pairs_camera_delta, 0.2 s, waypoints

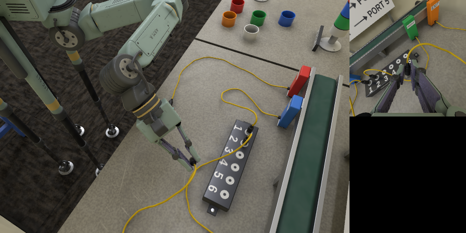R 35 99 555, 60 75 28, -79 61 4, 14. Camera 634, -1 -55 -83

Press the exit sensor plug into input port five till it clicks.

position x=+20 y=+4 z=-1 rotation rx=-6.9 ry=-1.2 rz=-6.3 grip=-14
